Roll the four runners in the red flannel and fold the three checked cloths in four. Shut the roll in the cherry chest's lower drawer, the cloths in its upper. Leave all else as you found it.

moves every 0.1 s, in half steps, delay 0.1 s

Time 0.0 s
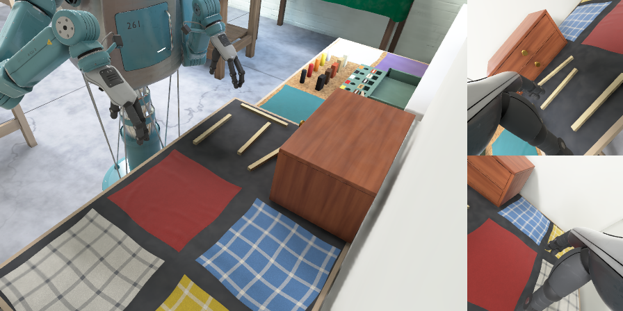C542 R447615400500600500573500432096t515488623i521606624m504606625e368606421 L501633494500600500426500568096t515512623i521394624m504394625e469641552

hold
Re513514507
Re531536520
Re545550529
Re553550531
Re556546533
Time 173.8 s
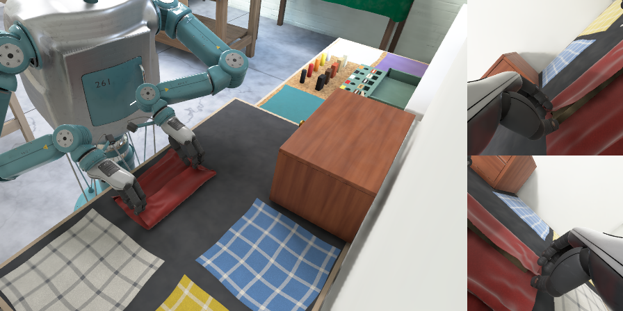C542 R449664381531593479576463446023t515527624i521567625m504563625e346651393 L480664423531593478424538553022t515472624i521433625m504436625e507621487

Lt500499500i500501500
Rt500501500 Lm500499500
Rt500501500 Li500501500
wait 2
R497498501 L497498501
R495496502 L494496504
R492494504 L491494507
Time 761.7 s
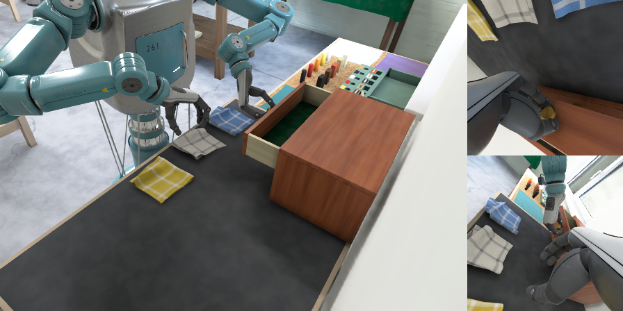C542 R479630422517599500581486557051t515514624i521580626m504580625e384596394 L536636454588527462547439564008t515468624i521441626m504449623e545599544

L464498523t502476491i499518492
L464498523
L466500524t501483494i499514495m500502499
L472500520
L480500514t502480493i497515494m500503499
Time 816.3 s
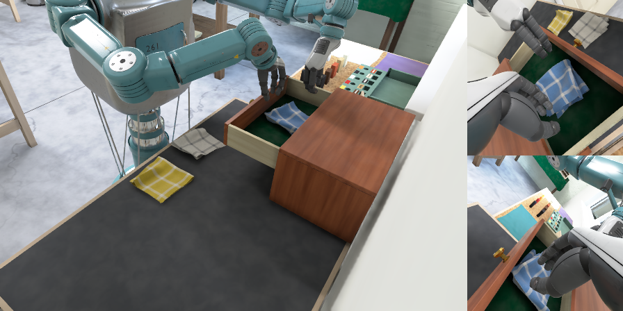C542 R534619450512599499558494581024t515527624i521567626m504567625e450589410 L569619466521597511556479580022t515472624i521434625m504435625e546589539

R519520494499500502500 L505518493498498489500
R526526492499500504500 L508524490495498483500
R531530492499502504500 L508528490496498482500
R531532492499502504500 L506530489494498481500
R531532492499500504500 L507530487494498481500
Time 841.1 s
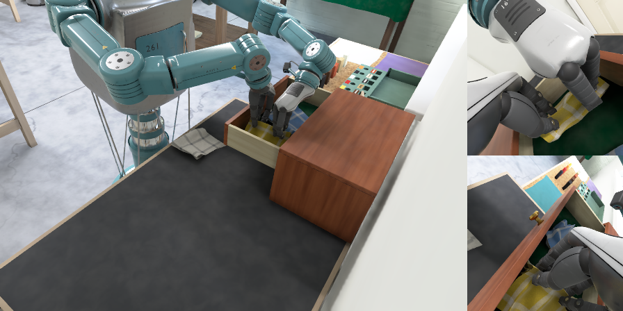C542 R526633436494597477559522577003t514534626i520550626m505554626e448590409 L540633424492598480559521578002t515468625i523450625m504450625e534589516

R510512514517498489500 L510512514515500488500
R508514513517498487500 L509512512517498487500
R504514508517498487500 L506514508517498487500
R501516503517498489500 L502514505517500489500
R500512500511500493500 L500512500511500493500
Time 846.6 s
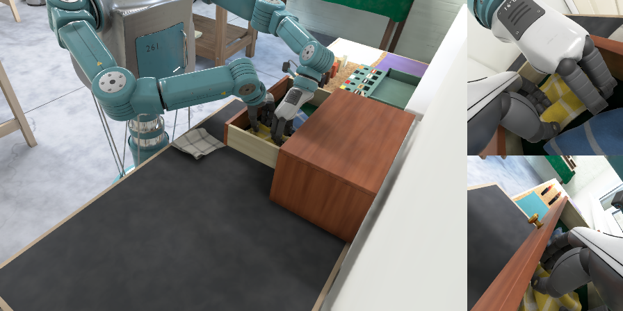C542 R528640440509600496559498581028t515528624i521573625m504570625e443600407 L544639429505600498560498580030t515474624i521428625m504430625e532587513

Rt500490500 Li500495500m500494501
Rt500492500m500502500 Li500496500m500496501
Rt501494501
hold
hold
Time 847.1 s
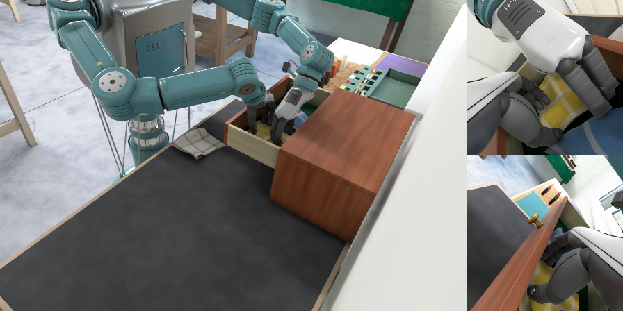C542 R528640440509600496559498581048t515514624i521577625m504577625e443600407 L544639429505600498560498580046t515484624i521422625m504422625e532587513

hold
Rt501499500
hold
Rt501500500
hold
Li500500501
Rt501500500
Rt501501500
R501494498 L499496497
R499484497 L497486497
R499476497t501501501 L496478494i501500500
R497474497t500501500 L497474497i500501499m500501500
R497476497 L497474497
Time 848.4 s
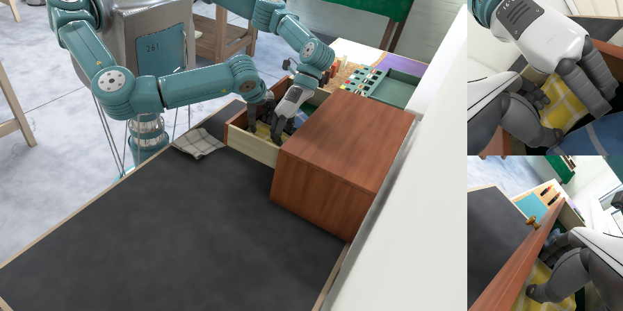C542 R528637439509600496559498581046t516515624i521577625m504577625e443599407 L543637428505600499560498580047t515484624i521422626m504421626e532586512

R499476497 L497474497
R499476497 L495476496
R499476497 L495476496
R499484497 L496484499
L500494500
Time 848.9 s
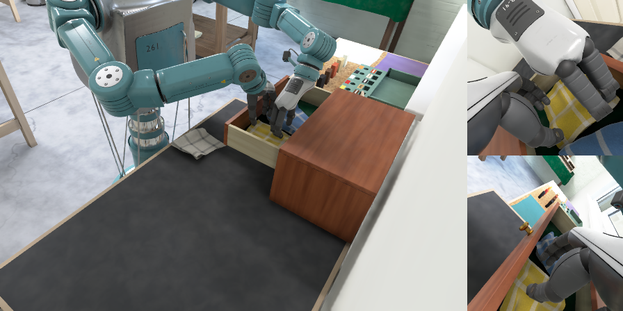C542 R527630439509600496559498581046t516516624i521577625m504577625e443596406 L542630428505600498560498580046t515484624i521423625m504422626e532582512

hold
hold
R495486502t500502500i500499500m500498500 L495488502t500498500i500501500m500502499
R489470507498500499500m500499500 L489472507m500501499
R481448512t500506500i500497500m500498500 L482452515497498501500t500494500i500503500m500502500
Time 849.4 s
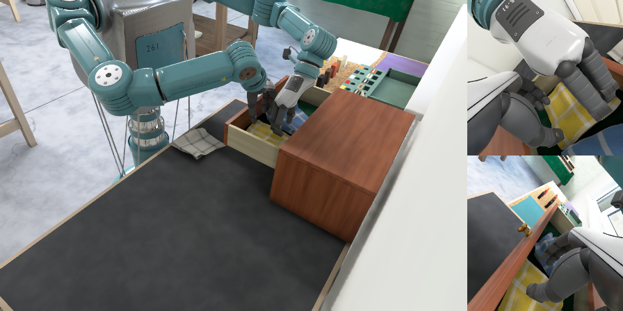C542 R527629439509600496559498581045t516516624i521577625m504577625e443595406 L542629428505600498560498580046t515484624i521423625m504422625e533581512

R471436517497500501500t499500500i500500501m500499500 L471440522t499500500i500500501m500500501e530470542
R452444521497500501500t500504500i500497500m500498500 L453444524t500496499i500503500m500502500e527468544
R431462522t500501500i500498500m500498500 L433458523499500502500t500499500i500502500m500502500e523474538
R416478521t500504500i500497500e444492467 L418470522t500497500i500503500e518480532
R410490521t500499500i501500500e439496468 L412478522t500493499i500505499m500503499e510480525
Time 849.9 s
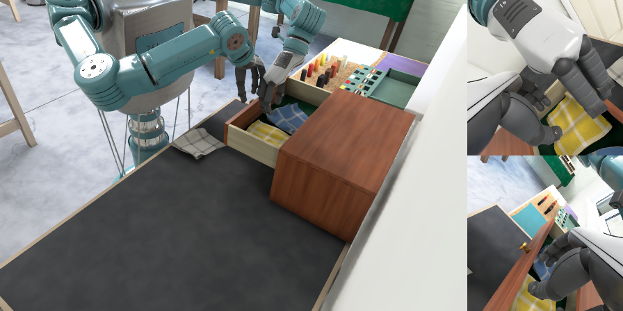C542 R516615443509599494559500581038t515521624i521573625m504574625e437590401 L531616433505600497559500581038t515479624i521426625m504425625e539575522

R409500523e438502472 L412486522t500501500i501500500m500501500e505482515
R412510522i500501500 L413498518i500498500e504488512
R417530517 L421522514e501498503
R423548513 L425544514e499510496
R428560511 L426558512e497518490
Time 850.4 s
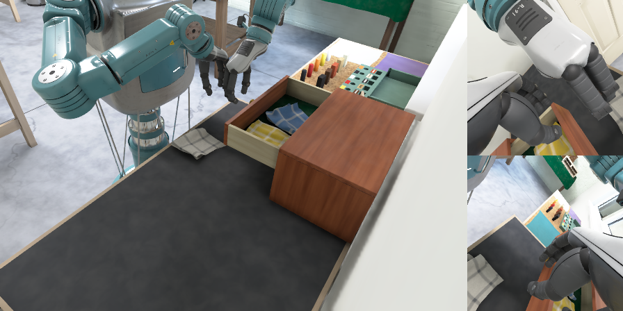C542 R493617449510599494559500581038t515520624i521573625m504573625e420591394 L509614438505600497559500581037t515479624i521427625m504426625e541571526

R431564510 L429564509e495522485
R438568508 L436570507e491522482
R447572507 L446574509e491528482
R460578505 L460580505e491536484
R473582503 L473590503e492544487
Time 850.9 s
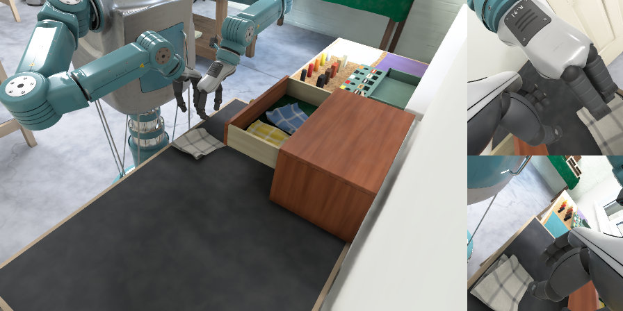C542 R476634451509599494559499581038t515520624i521574625m504573625e402598392 L491631440505600497559500581038t515479624i521427625m504426625e540576522

R480582502 L480590502e491548488
R485578501 L485586501e491548490
R489558500 L489566500
R491538501 L491544501
R496520501 L496522501
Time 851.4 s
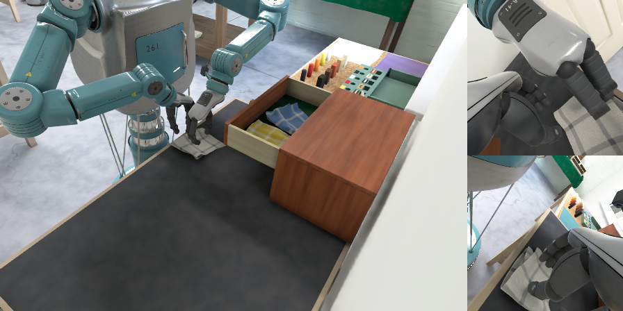C542 R471654452509599494559500581038t515520624i521574625m504573625e394605395 L486653441504600497559500581038t515479624i521427625m504426625e537588519

hold
hold
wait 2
R500504500 L500504500
R502510501 L502508501
R501518503 L501518503
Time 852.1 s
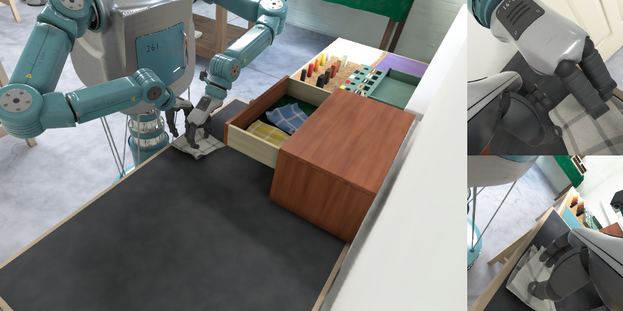C542 R470657452509599494559500581038t515520624i521574625m504573625e394606395 L485657441504600497559500581038t515479624i521427625m504426625e537590519

R501522504 L501524503
R501526504 L499528502
R501528503 L499528502
R501528503 L501528503
R501526503 L501526503
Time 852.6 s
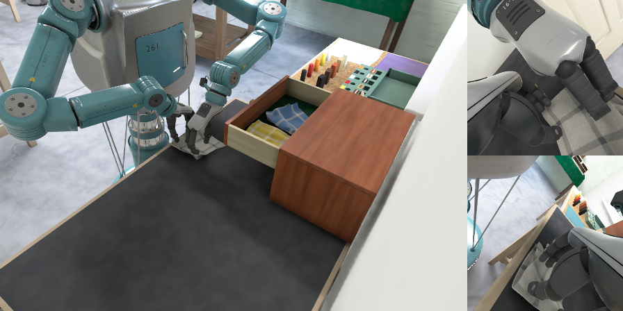C542 R470663453509599494559500581038t515520624i521574625m504573625e394609397 L485663442504600497559500581038t515479624i521427625m504426625e536594519

R501520503 L500520500
R500514500 L500514500
hold
hold
hold
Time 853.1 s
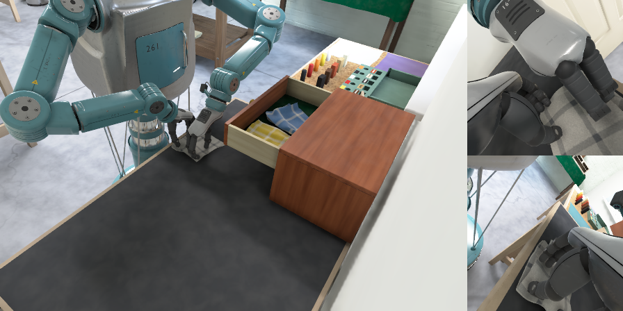C542 R471667453509599494559500581038t515520624i521573625m504573625e394611398 L485667442504600497559500581038t515479624i521426625m504426625e535597519

hold
R500502500 L500502500
R500504500t499500500 L500506500
R500506500 L500508500
R500506500 L500510500
hold
L502508501
L502506501
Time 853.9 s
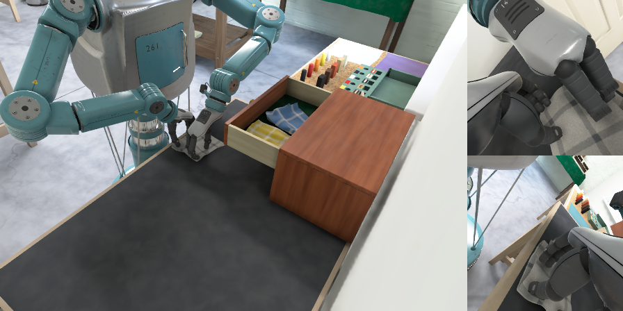C542 R471667453509599494559500581038t515521624i521573625m504573625e394611398 L485668442505600497559500581038t515480624i521426625m504427625e535597519

Rt501500500 Lt500500501
Ri501500500 Li500501500
hold
Rt501499501 Lt501500500
R500506500t500502500i500497500m500497500 Lt500496500i500503500m500503500
Rt500504500i500495500m500495500 Lt500494500i500505500m500505500
R502506501t500505500m500495500 Lm500505500
Ri500495500m500495500 Lt500494500i500505500m500505500
Rt501505500i500495500m500495500 Lt500493499i500505500m500505500
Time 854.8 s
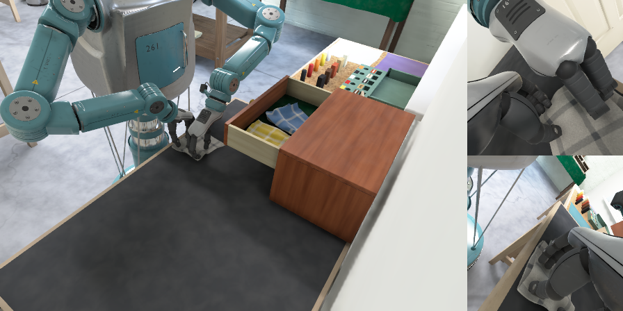C542 R471667453509599494559500581032t514522624i522570625m504569625e394612398 L485668442505600497559500581032t515478625i521431625m504431625e535597519

Rt501505500i500494500m500495500 Lt500498499i500505500m500505500
Rt501506500i500494500m500495500 Li500505500m500505500
Rt501501500i500493500m500495500 Li500505500m500505500
Ri500492500m500495500 Lt501500500i500506500m500505500
Ri499491499m500495500 Li500506500m500505500
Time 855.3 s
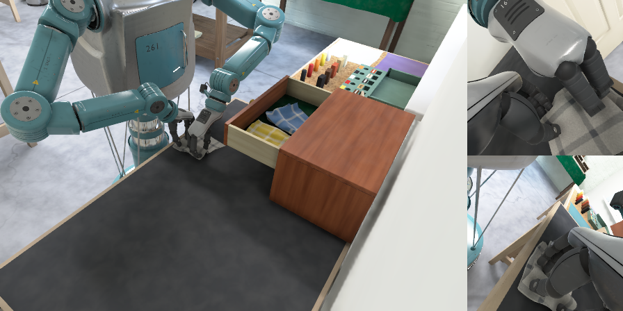C542 R471667453509599494559500581024t514524625i522565626m504562625e394612398 L485668442505600497559500581023t514476624i521437626m504438625e535597519

Ri499496499m500495500 Li500507499m500505500
Rm500494500 Li500507499m500505500
Ri500499499m500494500 Li500507500m500505500
Rm500494499 Lm500505500
Rm500493499 Li500507499m500505500
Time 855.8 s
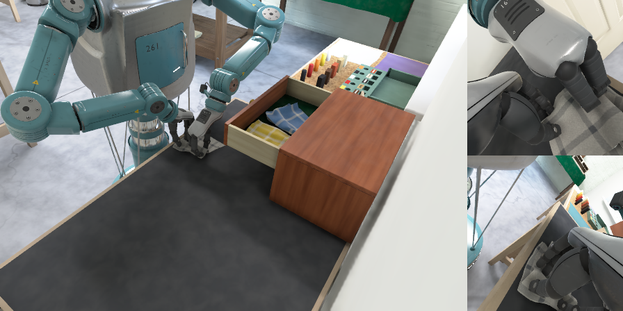C542 R471667454509599494559499581019t514523625i521561626m504554626e394612398 L485668442504600497559500581016t515476624i521445626m504445626e535597519

Rm500493499 L502508501i500507498m500506500
Rt501507499i500497499m500498499 Lt500497500i500504499m500501500
Rt501513498i500494498m500498498 Lt501491499i499506498m500502499
Rt502517496i500491497m500497497 Lt501486498i499509497m500503498
Lt501483496i499511495m500505497
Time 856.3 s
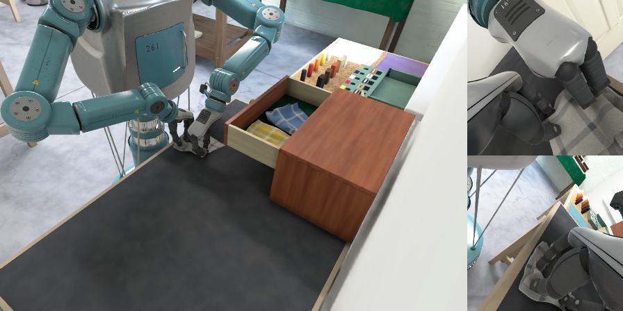C542 R471667453509599494559500581012t514526624i521557625m504549625e394612398 L485668442504600497559500581010t515476624i521451625m504450626e535597519

Rt502513497i500494498m501496498
hold
Lt501487497
Rt502513497i499494498m500495498
L500508500
Lt501487497m501504499
Rm500494498
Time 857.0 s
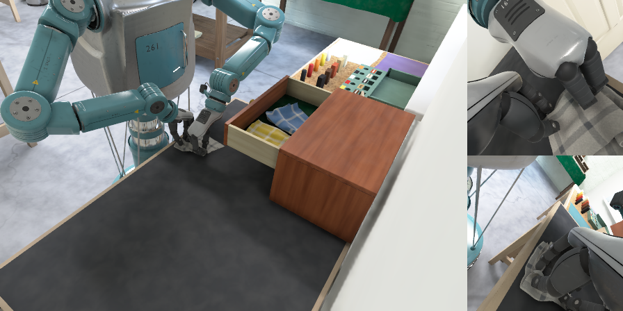C542 R471667453509599494559500581007t514530624i521554624m504550625e394612398 L485668442504600497559500581003t515471624i522453624m504452624e535597519

R501506503i500493498
Rt502514497
L501508498t501486496
Rt502515496i499493498m501494498
Rt502516496
hold
